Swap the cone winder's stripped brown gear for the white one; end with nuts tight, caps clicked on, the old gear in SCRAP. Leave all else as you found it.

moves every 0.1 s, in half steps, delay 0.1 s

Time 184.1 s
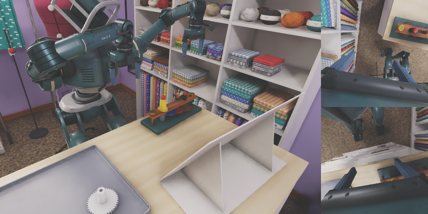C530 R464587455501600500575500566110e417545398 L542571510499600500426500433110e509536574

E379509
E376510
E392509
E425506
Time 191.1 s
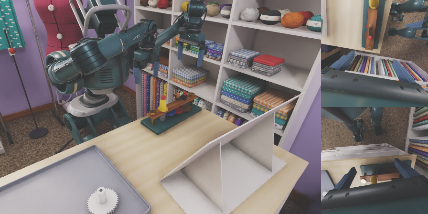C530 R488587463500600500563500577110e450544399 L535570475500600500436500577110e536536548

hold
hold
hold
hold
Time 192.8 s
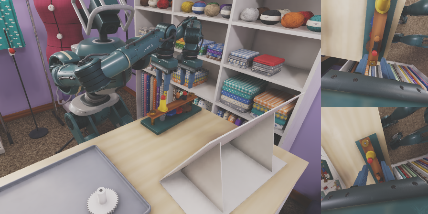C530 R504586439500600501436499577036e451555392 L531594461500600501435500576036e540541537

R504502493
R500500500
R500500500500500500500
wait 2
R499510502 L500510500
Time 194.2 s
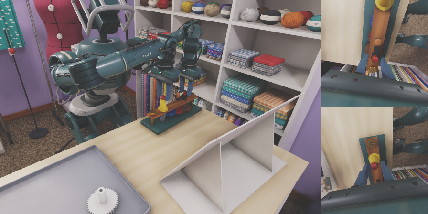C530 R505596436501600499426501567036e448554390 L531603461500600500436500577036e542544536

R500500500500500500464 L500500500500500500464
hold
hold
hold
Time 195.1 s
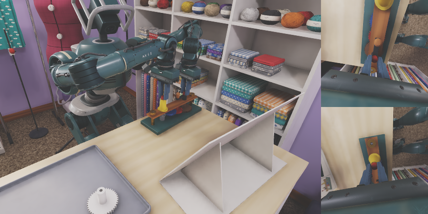C530 R505596436501600499426501567017e448554390 L531603461500600500436500577017e542544536

L500468500
R500498500 L500472500
R500490500 L500482500
R500478500
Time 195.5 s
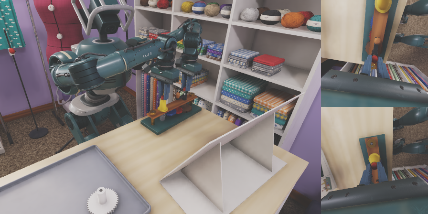C530 R505596436500600499426501567017e448554390 L531597461500600500436500577017e541543537

R500468500
R500470500 L500500500
R500480500
hold
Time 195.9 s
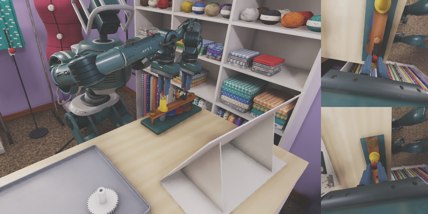C530 R505590436501600499426501567017e448551391 L531597461500600500436500577017e541543537

hold
hold
R506504487500486500500 L506500492
R511510471500470500500 L517502483e499498486
R519530448500446500500 L534520466e501506470
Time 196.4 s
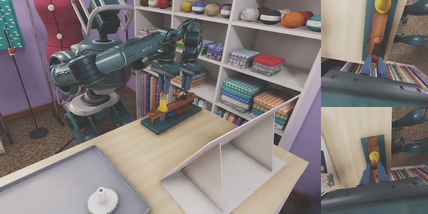C530 R506589435501600499423501564017e448551391 L531596461500600500436500577017e541543536

R525554432500424500500e491542477 L548542451e506518458
R526576428500410500500e490552474 L556562442498500499500e509532448
R524588434500404500500e491556477 L557572444e509538445
R518596450500402500500e494560482 L551580448e508542447
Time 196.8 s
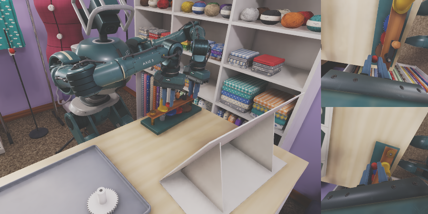C530 R510600423500600500402500520017e446560387 L540604452499600501436499577017e542546528

R515600463498406499500e494558485 L545584455e507544451
R508590478498424499500e498548490 L531576469
R502572491500444500500 L517562486
R500548500500470500500 L505542494
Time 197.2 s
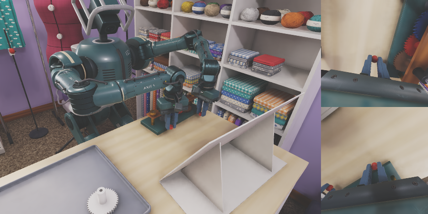C530 R513620414500600500409500458017e445571384 L549621442499600500436499577017e544555518

R500528500 L501526498
R500512500 L500512500
hold
R500504500500500500500
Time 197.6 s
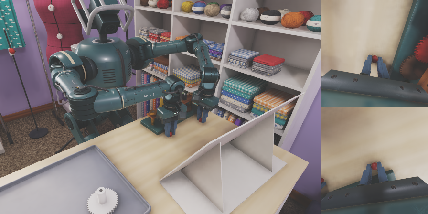C530 R513626414501600499416500446017e445575383 L549627442500600500436500577017e544558517

hold
R500504500500500500519 L500504500500500500519
hold
hold
hold
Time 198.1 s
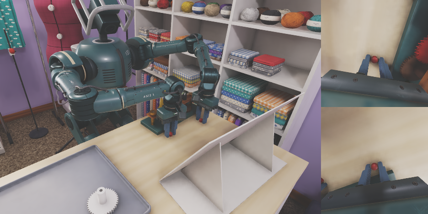C530 R514627414501600500416500446027e445575383 L549627442500600500436500577031e544558517

R500498500 L500496500
R500486500 L500486500
R500468500500504500509 L500470500500500500504
R500442503500526500500 L497446503500498500500
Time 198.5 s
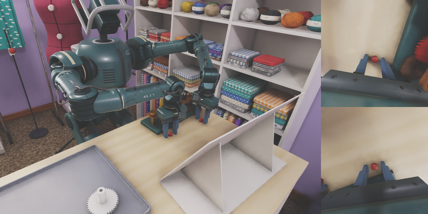C530 R513626414501600500416500446036e445575383 L549626442500600500436500577036e544558517

R498420509500550500500 L494426508e491462511
R493406521500572500500 L481416520500496500500e489454522
R487404531500586500500e503442513 L468416533500496500500e489454535
R483410546500592500500e506444518 L453426547502496501500
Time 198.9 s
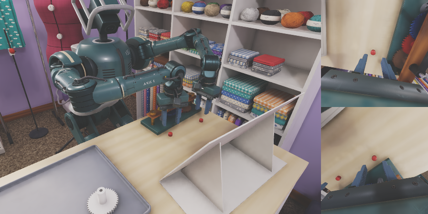C530 R513611416501600499403501475045e446567385 L548612444500600500435501576040e543551520

R479418560500594500500e506444521 L446436556502496501500
R474436569502590501500e508452522 L440456560502494501500
R473454571502582501500e505454522 L443472559
R480480556502562501500e504472517 L456492544
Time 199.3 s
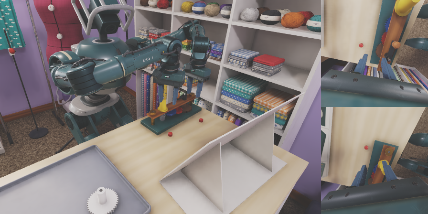C530 R508594428501600499408501539045e447556389 L537599455500600500432501573040e541543531

R488500534500540500500 L473506527502498501500
R496506515500520500500 L488510511
R499504504
hold
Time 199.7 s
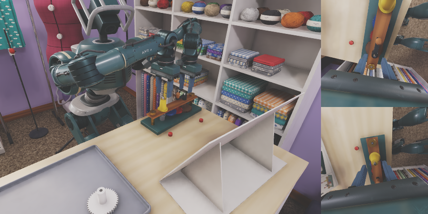C530 R505592436501600499426501567045e447552391 L531599461500600500431500572040e541542537

L500502500
hold
R498512499 L500512500
R498528499 L502524501
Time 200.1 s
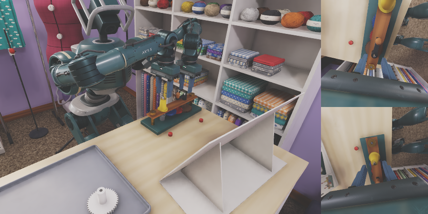C530 R505592436501600499426501567045e448552391 L531599461500600500431500572040e541542537

R500544500503500500500 L502540501500502500500
R500550500 L502546501
R500538500500500500500 L500534500
R499522502500500500460 L500518500500500500460
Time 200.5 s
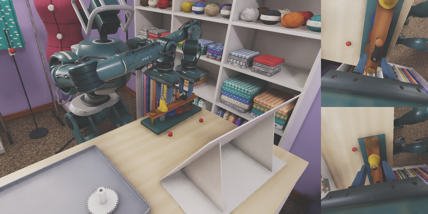C530 R505600436501600500426500567045e447556389 L531606461500600500432500573040e543545536

R500508500500500500460
R498502499500500500460
R500500500500500500467 L500500500
hold
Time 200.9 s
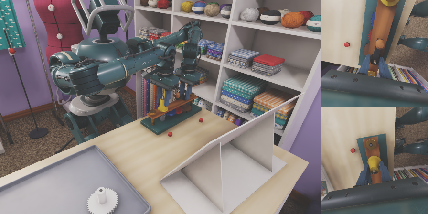C530 R505602436501600500426500567027e448558389 L531608461500600500432500573022e543546536

hold
R500496500 L500498500
R500482500 L500486500
R500464500 L500470500
R500444500 L500452500e491478505
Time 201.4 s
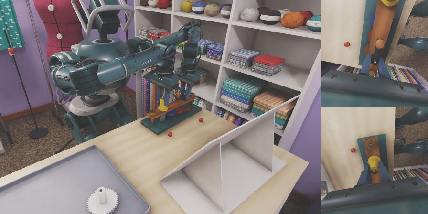C530 R505601436501600500426500567026e448557389 L531607461500600500432500573021e543546536

R500430500 L500444500e489474504
R500428500 L507458498500506500500e491482498
R499438494 L518480494503518497500
R499470473 L542508483505540491500
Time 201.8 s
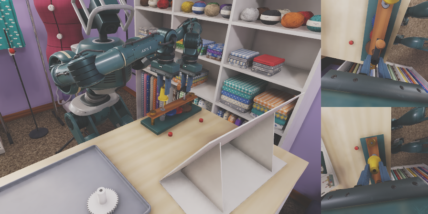C530 R505588436501600500426500567026e447551391 L531598461500600500433500574021e541542537

R497504451 L564526473507564485500
R495540428e467524465 L579542464505580481500e511526465
R492562416e459534458 L587548461504590477500e510528472
R491574414 L588552459500592474500e511532481
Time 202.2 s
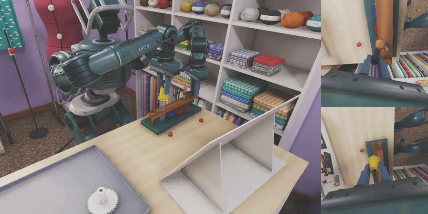C530 R505587427501600500426500567026e443552388 L543602456509600503468500595021e543546531

R491582420 L587556458498594475500e515538492
R493588430 L581560458494594476500e517544504
R496590439 L572564463491588480500e518550515
R496586458 L549562473490568484500e514542517
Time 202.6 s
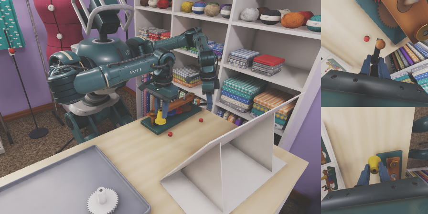C530 R503604410501600501426500567026e435561380 L561613448523597492534500594021e545553528

R496572476 L526552485492546488500
R498548493 L508538494495524493500
R498528499 L503524500
R500512500 L500512500
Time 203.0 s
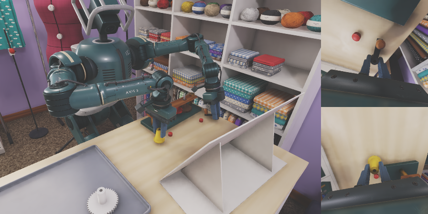C530 R502619404501600500426500567026e432569377 L567624444525594478566500575021e548561531

L500508500
hold
R500504500
R500504500500500500519 L500506500499500502519
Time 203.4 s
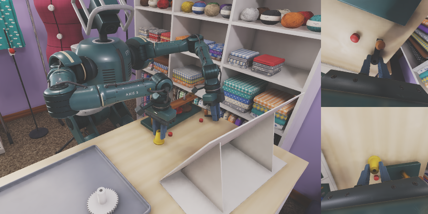C530 R502620404501600500426500567026e432570377 L567625444525594478566500575021e548561531

hold
hold
hold
R502496501 L500496500
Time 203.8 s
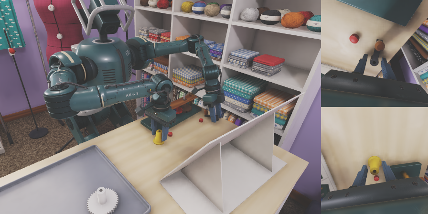C530 R502621404501600500426500567045e432570377 L567626444524594478566500575040e548562531

R502484501 L500482500
R502468501500502500500 L499466502
R499450502500518500500 L497446503502496501500
R498440506500538500497 L491434511505494504503
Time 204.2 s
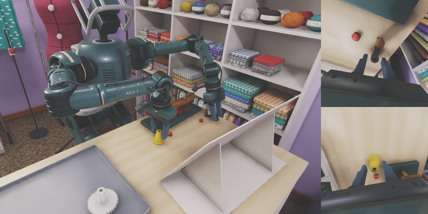C530 R502618404501600500426500567045e432568377 L567622444525594478566500575040e548560531

R493440518500570500500e499462507 L469432531510488510500
R490448531500596500500e502460510 L447438555513482519500e490462525
R488456539500610500500e502462510 L430446569515478523500e489464535
R487460544502612501500e504464511 L423456577516476524500e490472541
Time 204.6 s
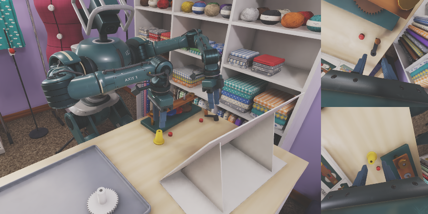C530 R501606408501600500464500593042e432561378 L561609450520597485560500580043e546554534

R486464545502614501500e503462513 L419464579515476523500e491482545
R484466547502614501500e503462515 L423470577512478523500e493488546
R484466547500612500500e502460517 L440480560510484519500e495492537
R484468547500610500500e499458517 L461488538507490514500
